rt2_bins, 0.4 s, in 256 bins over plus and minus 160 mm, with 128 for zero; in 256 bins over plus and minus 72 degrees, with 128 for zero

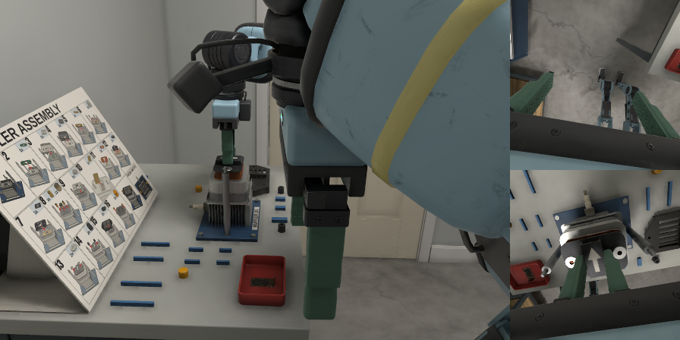R 513 -252 153, 1 0 -100, -4 -100 0, 25. L 411 287 282, 0 0 -100, 0 -100 0, 110. Base. Camera 452 575 471, 1 -92 -39, -100 -1 0

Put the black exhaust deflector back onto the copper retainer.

0 128 128 121 128 128 128 254 128 128 128 128 128 128 0 128 128 128
